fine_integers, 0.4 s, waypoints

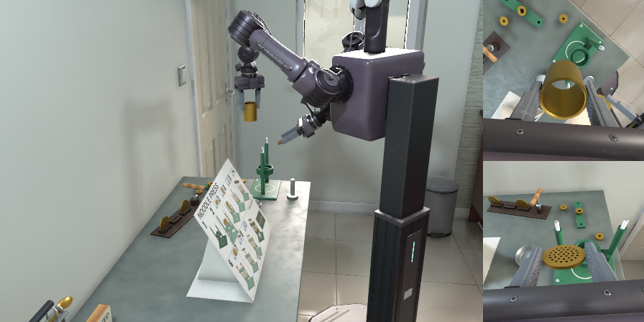R 361 130 254, 56 63 -53, 75 -67 0, 54. L 484 205 374, 0 0 -100, -23 -97 0, 54. Base. Camera -931 1248 809, 77 -54 -36, -58 -81 -3
36126,12953,25371,-22367,-9995,-12310,5365,48441,20543,37394,31193,-3678,-77,5374,0,0,0

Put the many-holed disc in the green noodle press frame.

36172,12674,25371,-22386,-9950,-12318,4411,48486,20263,37594,31160,-3681,-64,4371,779,-1136,-663
